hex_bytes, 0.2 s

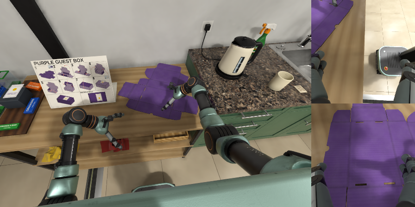R 69 681 537, -60 77 22, 29 -5 96, 126, tips 0 -89 137, 12 88 138, -12 88 138. L -179 648 295, 64 76 11, 12 4 -99, 126, tips 0 89 136, 12 -88 138, -12 -88 138. Base. Head -7 54. Camera 1532, 0 81 59, 100 0 0

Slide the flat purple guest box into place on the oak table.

77F7F18A4800800800000800800800800800800800800800800800800800800800000800800800800800800800800800800800800800800
